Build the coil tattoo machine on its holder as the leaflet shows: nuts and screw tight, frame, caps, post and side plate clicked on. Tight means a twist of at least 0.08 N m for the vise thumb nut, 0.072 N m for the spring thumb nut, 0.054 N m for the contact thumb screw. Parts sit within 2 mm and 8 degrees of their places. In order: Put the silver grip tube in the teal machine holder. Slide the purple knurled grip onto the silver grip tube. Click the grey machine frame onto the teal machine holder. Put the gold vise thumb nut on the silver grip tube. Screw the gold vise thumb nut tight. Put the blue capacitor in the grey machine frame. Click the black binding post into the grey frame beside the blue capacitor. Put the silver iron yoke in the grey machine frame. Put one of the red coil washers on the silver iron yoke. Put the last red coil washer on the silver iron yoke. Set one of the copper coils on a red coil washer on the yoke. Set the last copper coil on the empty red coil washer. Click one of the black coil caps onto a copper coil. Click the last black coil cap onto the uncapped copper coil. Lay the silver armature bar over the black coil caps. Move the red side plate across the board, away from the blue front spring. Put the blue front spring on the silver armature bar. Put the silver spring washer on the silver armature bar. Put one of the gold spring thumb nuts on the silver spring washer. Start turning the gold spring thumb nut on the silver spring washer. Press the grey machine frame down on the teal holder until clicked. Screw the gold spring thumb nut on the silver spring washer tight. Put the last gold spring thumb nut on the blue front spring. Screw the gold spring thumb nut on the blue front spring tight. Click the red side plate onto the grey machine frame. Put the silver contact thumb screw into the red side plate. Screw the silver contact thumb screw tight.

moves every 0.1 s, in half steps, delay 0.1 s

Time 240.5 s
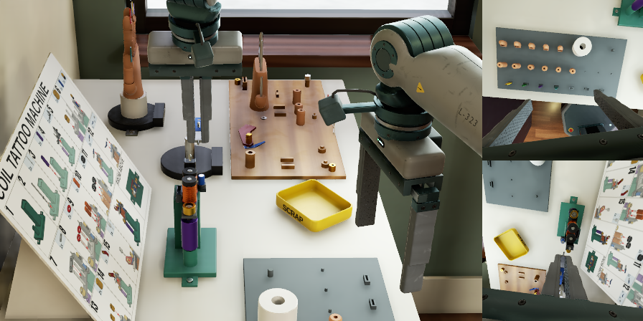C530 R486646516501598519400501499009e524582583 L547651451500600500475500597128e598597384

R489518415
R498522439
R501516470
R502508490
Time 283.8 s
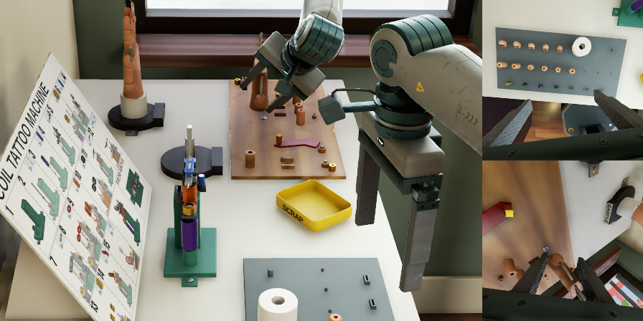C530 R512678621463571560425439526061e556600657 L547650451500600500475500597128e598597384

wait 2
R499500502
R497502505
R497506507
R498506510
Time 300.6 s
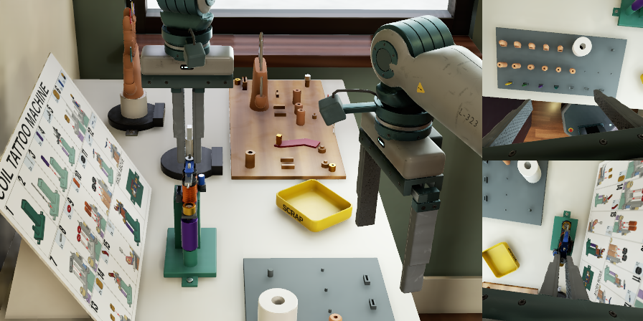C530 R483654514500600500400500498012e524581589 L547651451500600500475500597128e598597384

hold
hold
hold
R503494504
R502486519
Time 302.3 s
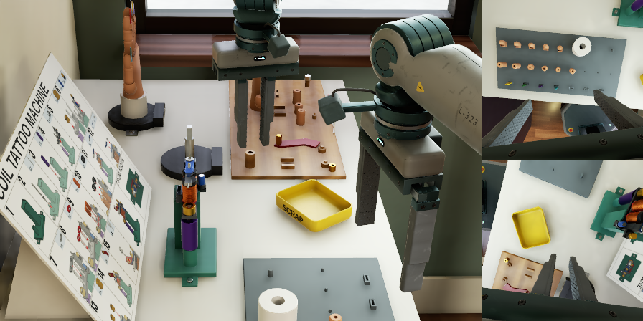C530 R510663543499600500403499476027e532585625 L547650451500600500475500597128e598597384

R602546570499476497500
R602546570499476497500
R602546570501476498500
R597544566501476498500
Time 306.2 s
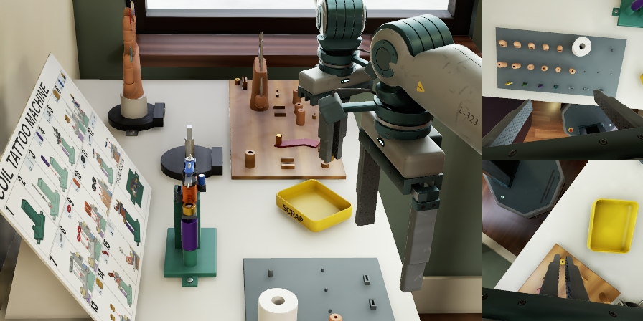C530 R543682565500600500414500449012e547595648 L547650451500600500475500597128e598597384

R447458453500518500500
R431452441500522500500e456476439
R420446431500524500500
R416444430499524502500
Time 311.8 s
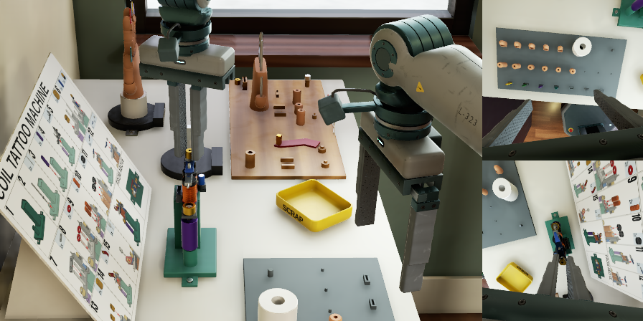C530 R483652514500600500404500527016e524581589 L547650451500600500475500597128e598597384

R502498501500366500500e502498496
R501498503500366500500
R502498501500366500500
R502498501500366500500e499498493
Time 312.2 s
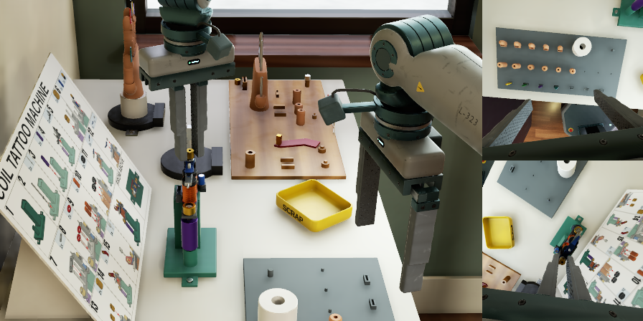C530 R483652514500600501415501447016e524580589 L547650451500600500475500597128e598596384

R502498501498382499500
R501496503498456499500
R503496504500540500493
R503498504499598502500e498498495
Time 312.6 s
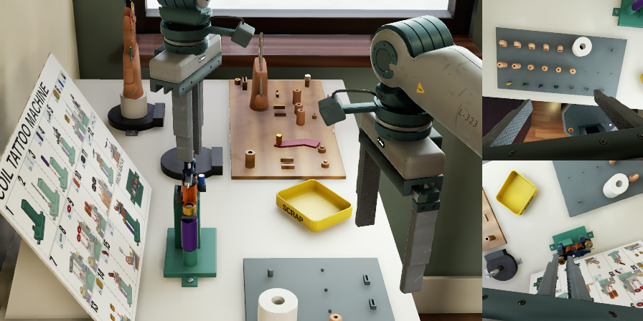C530 R483652514501600500453500412015e524580589 L547651451500600500475500597128e598597384

R503498499499618502500
R502498501500624500500
R502498501500624500497
R502498501500624500500
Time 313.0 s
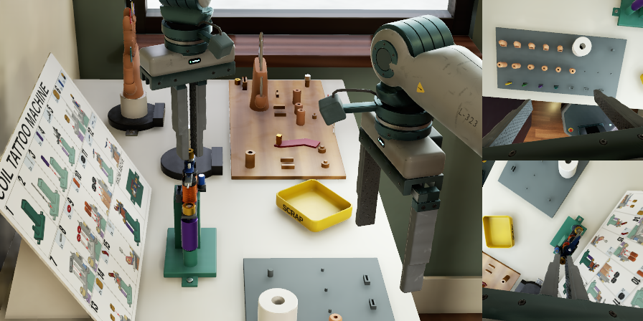C530 R483652514500600500407500464012e524580589 L547651451500600500475500597128e598598384

R502498501500624500500e501504494
R502498501500624500500
R502498501500624500500
R502498501500624500500
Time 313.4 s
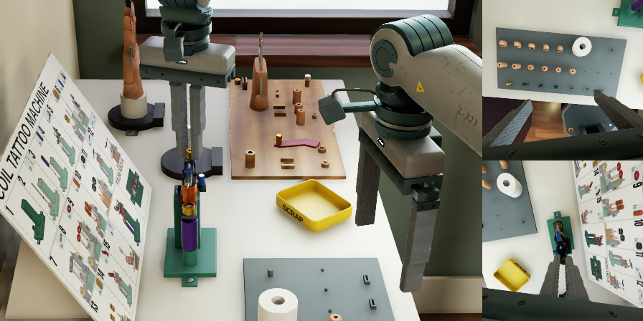C530 R483652514500600500408500539012e524581589 L547650451500600500475500597128e598597384

R502498501500618500500e502506496
R502498501500582500500
hold
R502498501499512502500
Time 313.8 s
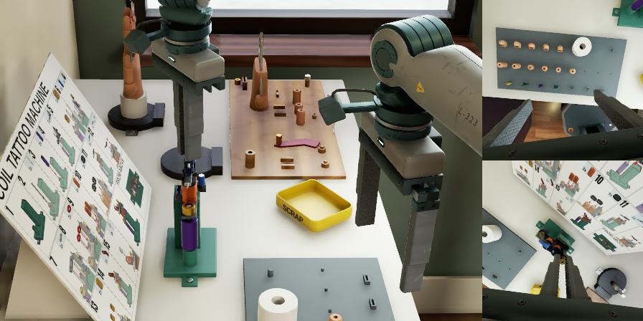C530 R483652514500600500448500585012e524581589 L547651451500600500475500597128e598597384

hold
hold
hold
hold
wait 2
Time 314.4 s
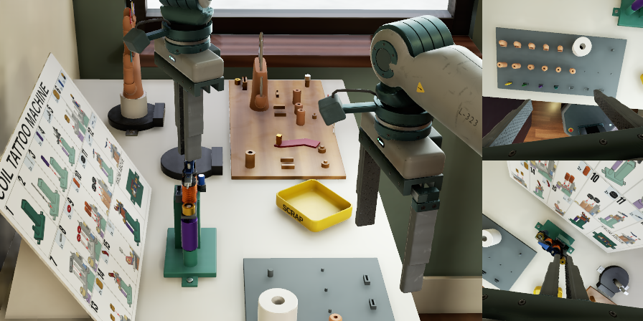C530 R483652514500600500450500587012e524581589 L547651451500600500475500597128e598597384

R501498503
hold
hold
hold
R502496501
R502494501
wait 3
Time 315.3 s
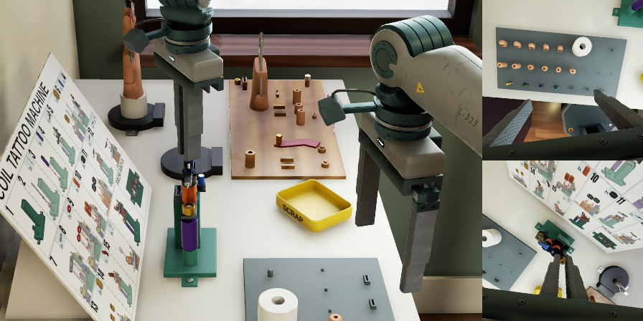C530 R483652514500600500450500587012e524581589 L547651451500600500475500597128e598597384

hold
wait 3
R503494504
R503492504
hold
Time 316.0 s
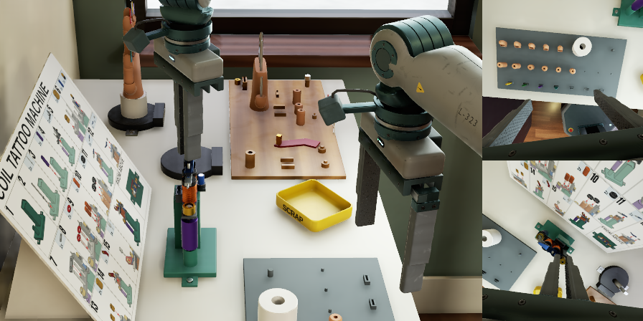C530 R483652514500600500450500587012e524581589 L547651451500600500475500597128e598597384

hold
hold
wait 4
R502496501500500500494
R502496501500500500494
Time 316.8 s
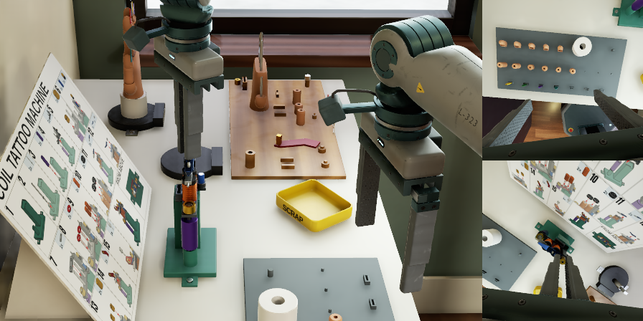C530 R483651514500600500450500587012e524581590 L547651451500600500475500597128e598597384

R502496501500500500494
hold
R504492502
R504486502
R503484504
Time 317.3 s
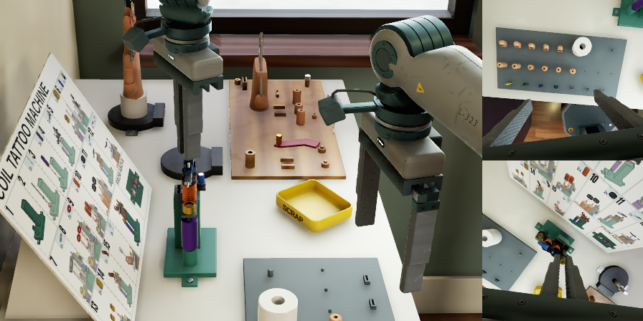C530 R483651514500600500450500587011e524581589 L547651451500600500475500597128e598597384

hold
R502492501
R502492501
hold
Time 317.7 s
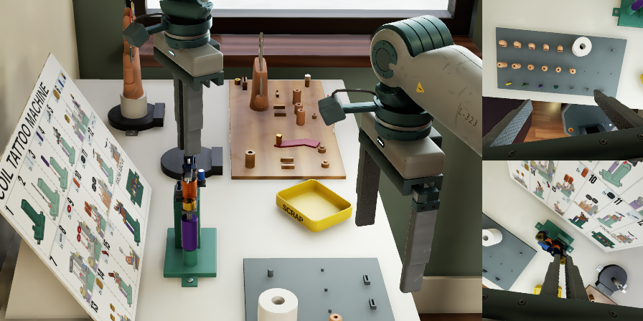C530 R483650514500600500450500587011e524580590 L547651451500600500475500597128e598597384

hold
hold
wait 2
R504500502
R504504502
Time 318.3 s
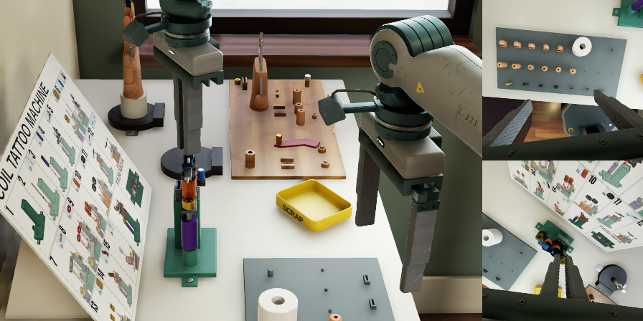C530 R483649514500600500450500587011e524580590 L547651451500600500475500597128e598597384

R504506502
R502504501
R502504501
R502504501
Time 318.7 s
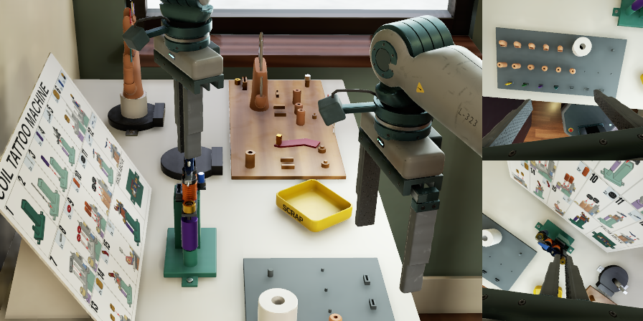C530 R483651514500600500450500587011e524581590 L547651451500600500475500597128e598597384

R502504501
R502504501
hold
R502496501
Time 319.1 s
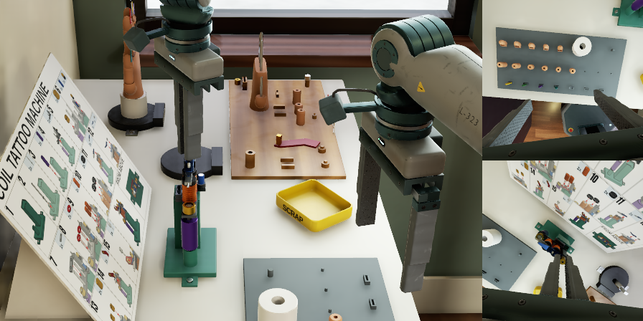C530 R483652514500600500450500587011e524582590 L547650451500600500475500597128e598597384

hold
hold
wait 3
R503502504
R503506504
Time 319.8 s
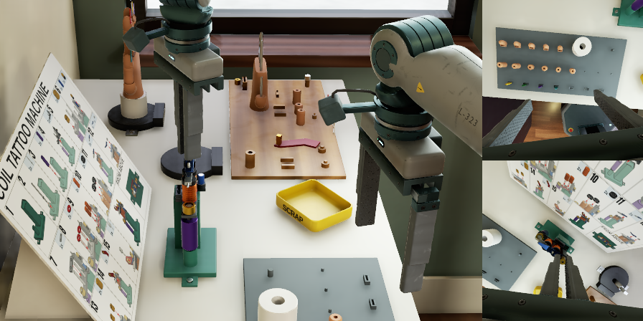C530 R483651514500600500450500587011e524582589 L547651451500600500475500597128e598597384

R503510504
R502516501
R502520501
R502524501
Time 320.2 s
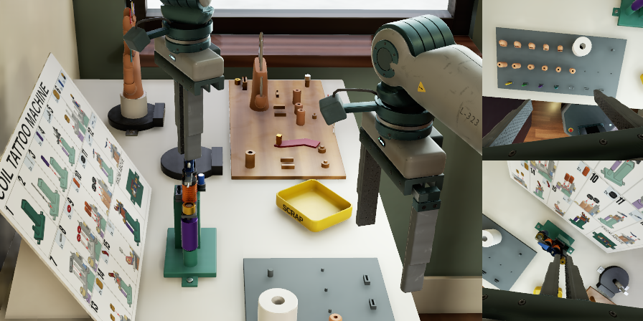C530 R483652514500600500450500587011e524582590 L547650451500600500475500597128e598597384

R502524501
hold
R502516501
R504508502
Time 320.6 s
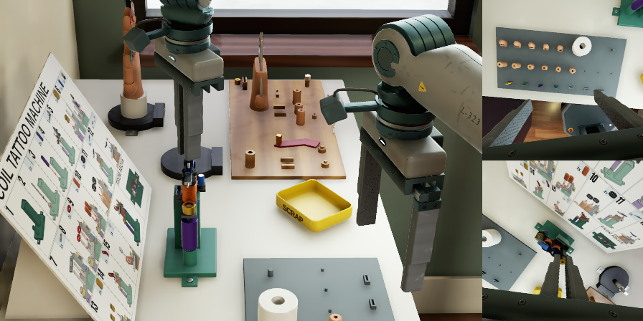C530 R483652514499600500450500587011e524582589 L547650451500600500475500597128e598597385

R504500502
R504494502
R504492502
hold
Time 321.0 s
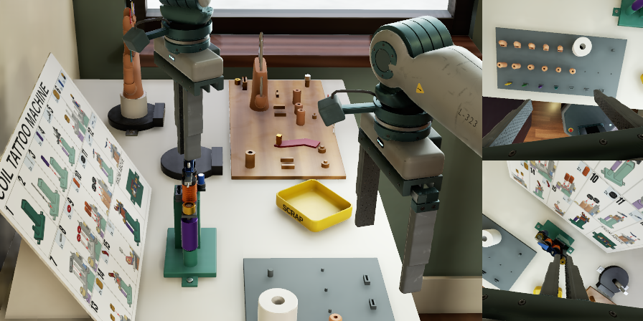C530 R483652514500600500450500587011e524582589 L547651451500600500475500597128e598597384

hold
hold
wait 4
R502498501
R502500501
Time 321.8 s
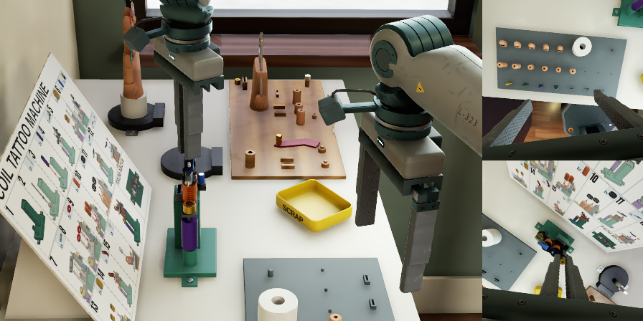C530 R483651514500600500450500587011e524582590 L547651451500600500475500597128e598597384

hold
R502502501500500500510
R502502501500500500505
hold
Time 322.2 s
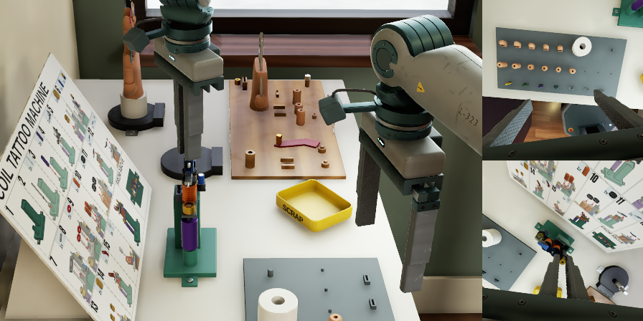C530 R483652514500600500450500587021e524582589 L547650451500600500475500597128e598597384

hold
R503498504
R503494504
R503490504498500499512
R502490501498496499500
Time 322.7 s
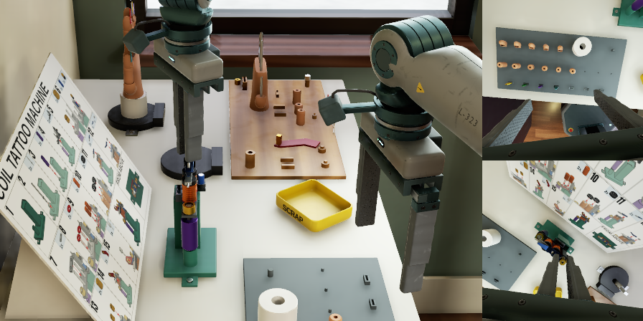C530 R483652514500600500450500587016e524582589 L547651451500600500475500597128e598597384

R502492501500494500500
R502496501500490500500
R504498502500488500500
R504498502500488500500
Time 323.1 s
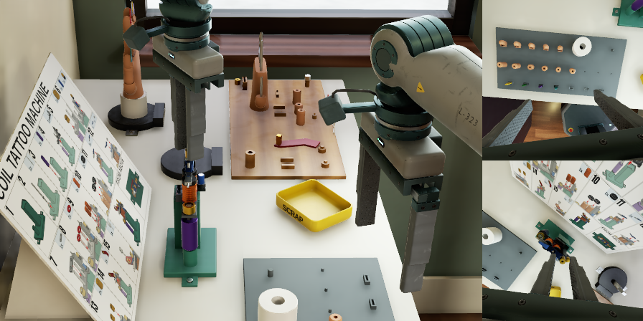C530 R483651514500600500447500585028e524582589 L547651451500600500475500597128e598597384

R504498502500488500500
R501498503500488500500
R501498503500488500500
R502498501500490500500
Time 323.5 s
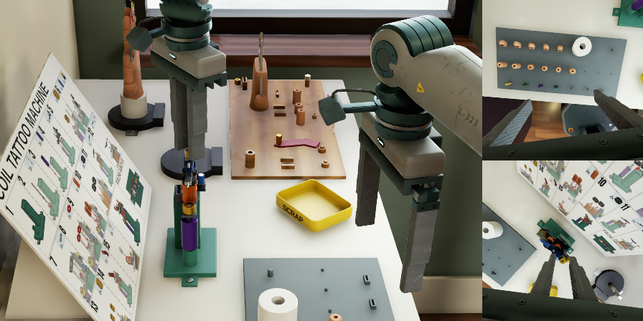C530 R483651514500600500441500581028e524582590 L547651451500600500475500597128e598597384

R502498501500490500500
R502498501500488500500
R502498501500488500500
R504498502500488500500
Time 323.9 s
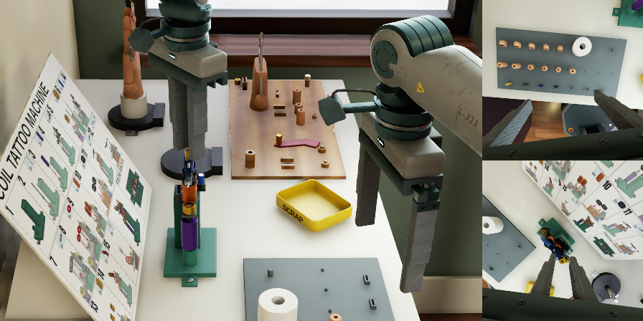C530 R483651514501600500436500576028e524582589 L547651451500600500475500597128e598597384

R504498502499488502500
R503498504499488502500
R501496503500488500500
R501496503500490500500
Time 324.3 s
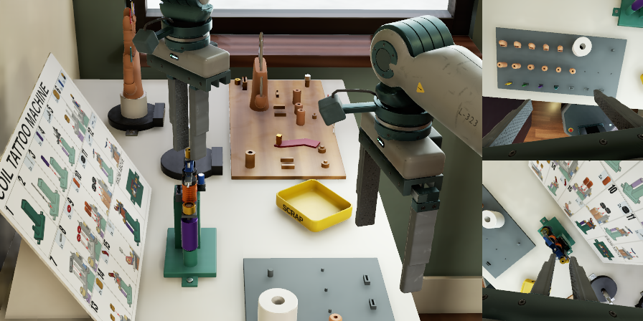C530 R483651514500600500430500571028e524582590 L547651451500600500475500597128e598597384

R502498501500490500500
R502498501500488500500
R502498501500488500500
R501498503500488500500
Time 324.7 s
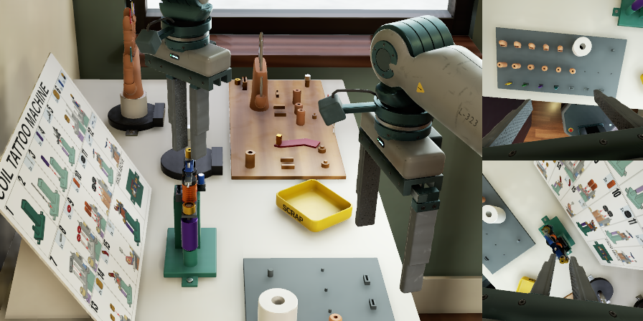C530 R483651514500600500425500566028e524582590 L547651451500600500475500597128e598597384

R501498503500488500500e500492496
R503498504500488500500
R504496502500490500500
R504498502500490500500
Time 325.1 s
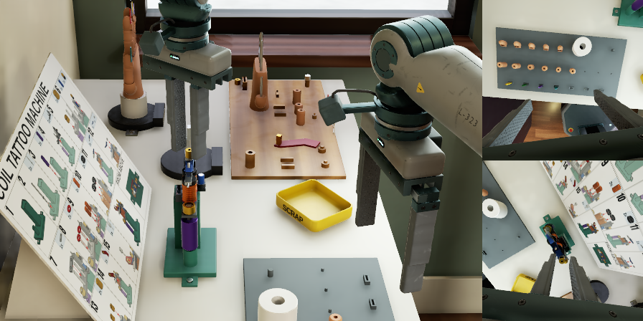C530 R483651514500600500420500560028e524581589 L547651451500600500475500597128e598597384

R502498501500488500500
R502498501500488500500
R502498501500488500500
R503498504500488500500
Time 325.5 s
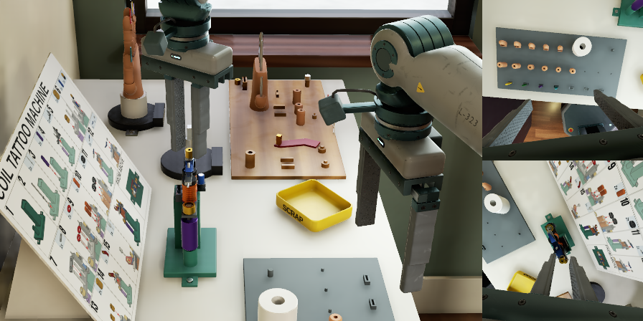C530 R483650514500600500416500555028e524580589 L547651451500600500475500597128e598597384

R503498504500488500500
R503498504500488500500
R502498501500488500500
R502498501499490502500
